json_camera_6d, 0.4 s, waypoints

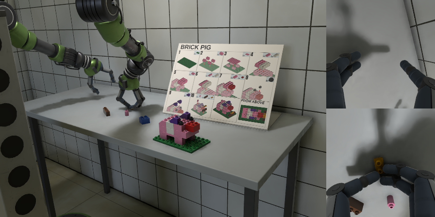R -138 1 1292, 6 95 31, 94 5 -34, 2, tips 0 -11 129, 12 12 132, -12 5 129. L -292 -116 1493, 36 69 64, 83 -54 12, 80, tips 0 49 145, 12 -47 146, -12 -48 147. Base. Camera 1138, -6 -95 -31
{"right": {"position": [-0.138, 0.001, 1.292], "rotation": [0.336, -0.309, 0.890, 0.940, 0.054, -0.336], "gripper": 0.002, "thumb": [0.000, -0.011, 0.129], "index": [0.012, 0.012, 0.132], "middle": [-0.012, 0.005, 0.129]}, "left": {"position": [-0.292, -0.116, 1.493], "rotation": [-0.427, -0.486, 0.762, 0.832, -0.542, 0.120], "gripper": 0.080, "thumb": [0.000, 0.049, 0.145], "index": [0.012, -0.047, 0.146], "middle": [-0.012, -0.048, 0.147]}, "base": [0.000, 0.000, 0.000]}

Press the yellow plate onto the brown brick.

{"right": {"position": [-0.143, -0.013, 1.284], "rotation": [0.303, -0.309, 0.901, 0.951, 0.042, -0.305], "gripper": 0.000, "thumb": [0.000, -0.005, 0.126], "index": [0.012, 0.005, 0.128], "middle": [-0.012, 0.004, 0.129]}, "left": {"position": [-0.292, -0.116, 1.493], "rotation": [-0.426, -0.486, 0.763, 0.832, -0.541, 0.120], "gripper": 0.081, "thumb": [0.000, 0.050, 0.145], "index": [0.012, -0.048, 0.146], "middle": [-0.012, -0.048, 0.147]}, "base": [0.000, 0.000, 0.000]}
